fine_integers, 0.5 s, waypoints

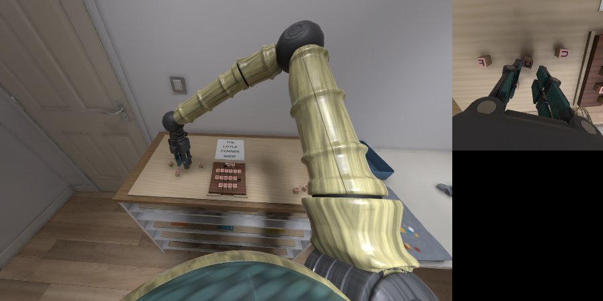R 704 -37 74, -2 0 -100, -75 -66 1, 30. Head -22 41. Camera 129 -32 620, 70 -28 -66, -37 -93 0
70406,-3663,7428,28575,-12819,-206,2996,-3837,7176

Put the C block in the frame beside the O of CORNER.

70634,-3353,4884,28785,-12595,-86,2996,-3807,7175
